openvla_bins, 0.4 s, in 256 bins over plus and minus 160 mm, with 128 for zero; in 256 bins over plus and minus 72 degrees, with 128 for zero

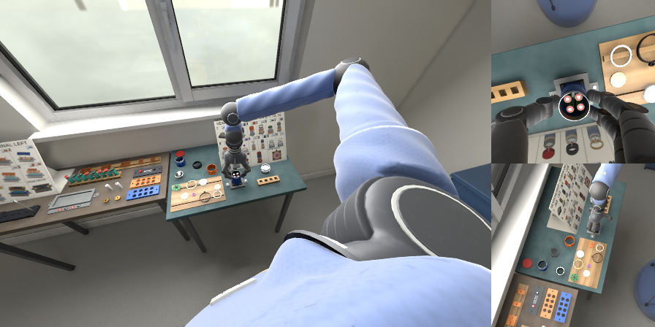R -50 61 889, 0 69 72, -100 -2 2, 43, tips 0 -33 176, 15 32 178, -15 32 178. Head -35 46. Camera 761, 0 -69 -72

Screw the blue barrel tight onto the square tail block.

127 129 127 128 179 181 48 128 128 128 128 128 128 128 128 128 128 128
